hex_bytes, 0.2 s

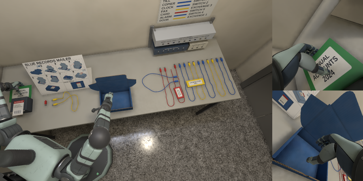R -200 1096 336, 1 100 7, 2 -7 100, 55, tips 13 6 105, 18 73 106, 3 74 105, -10 74 102. L -945 1204 465, 4 98 -22, 17 -22 -96, 72, tips 13 2 105, 18 -82 105, 3 -83 105, -10 -82 102. Base. Camera 2084, 0 94 35, 100 0 0

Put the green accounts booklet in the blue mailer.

8008008008008008004FD8008008008008008008008008008008008007FC84A7A280080080048580080080080180F804800800800800800800800800800
